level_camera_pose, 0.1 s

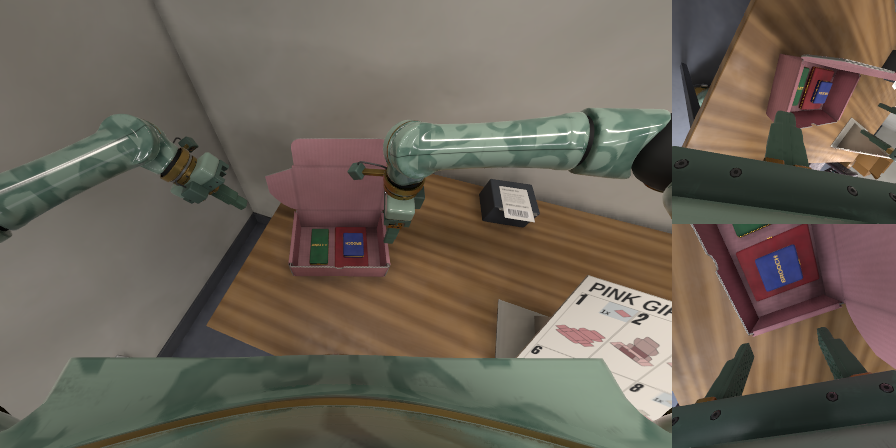R 117 467 304, 0 100 2, 11 -2 99, 73. L -215 451 346, 57 82 1, 82 -57 2, 0. Base. Head 0 57. Camera 1440, 0 84 54, 100 0 0
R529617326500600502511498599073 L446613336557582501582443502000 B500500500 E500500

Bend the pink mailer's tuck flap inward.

R525604326500600501509499600042 L444613348567574501574433501000 E501500
